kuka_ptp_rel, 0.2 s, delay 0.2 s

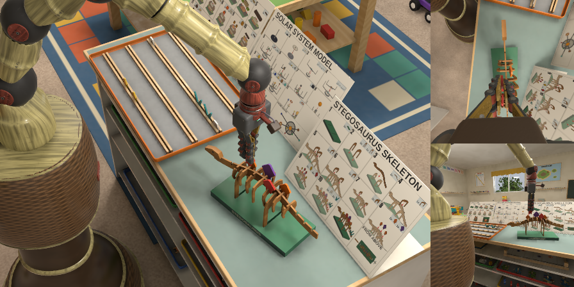R joints 13 23 23 84 0 50 -141, 638 -139 234, -1 0 -100, 79 61 -1, 4. Torso joints 249. Camera 462 -1217 1466, 5 67 -74, 100 -9 -1

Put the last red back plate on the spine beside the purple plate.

PTP_REL {A1 0.10, A2 0.69, A3 0.25, A4 -0.36, A5 0.00, A6 -0.58, A7 -0.09}
GRIP(0.0)
